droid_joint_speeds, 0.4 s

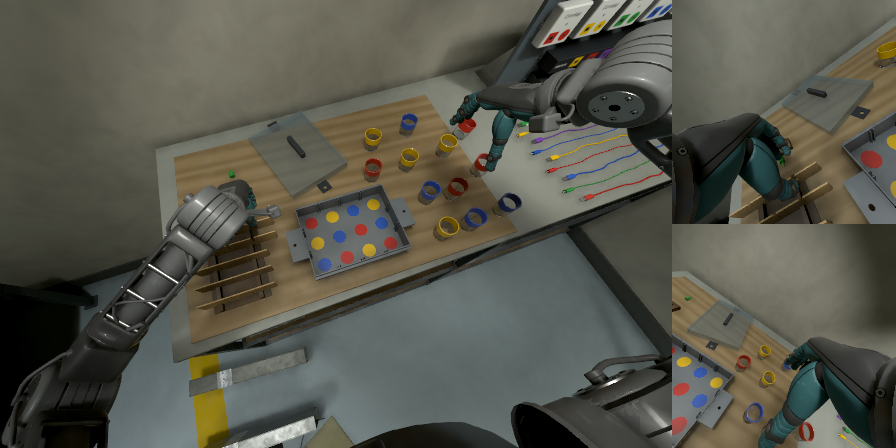R joints -20 84 39 130 76 -78 37, 445 -375 326, 0 1 -100, 100 0 0, 96, tips 15 -12 123, 21 106 124, 4 106 125, -13 107 122. L joints 47 30 -55 114 26 -94 58, 529 78 168, 0 0 -100, -100 1 0, 38, tips 15 -20 124, 24 -72 126, 6 -74 125, -10 -40 66. Torso joints 417. Base. Camera 216 -20 698, 38 -14 -91, -34 -94 0

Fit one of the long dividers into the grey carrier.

[0.00, 0.00, 0.00, 0.00, 0.00, 0.00, 0.00, 0.00, 0.000, 0.000, 0.000, 0.000, 0.000, 0.000, 0.000, 0.000, 0.000, 0.000, 0.000, 0.000, -0.31, 0.49, 0.03, 0.10, 0.03, 0.47, -0.06, 0.78, 0.000, -0.016, 0.000, 0.000, 0.009, 0.000, 0.001, 0.012, 0.000, 0.000, 0.000, 0.000, -0.001, 0.000, 0.000, 0.000]
